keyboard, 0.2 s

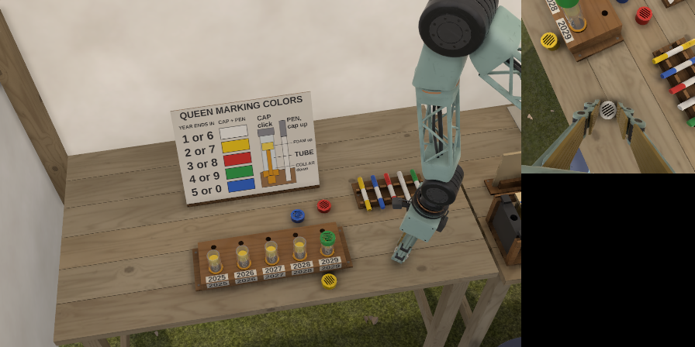R 312 1511 948, -16 98 8, 44 0 90, 41. Base. Camera 1540, -5 77 64, 100 6 0

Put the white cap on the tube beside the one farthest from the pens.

> r7 x21
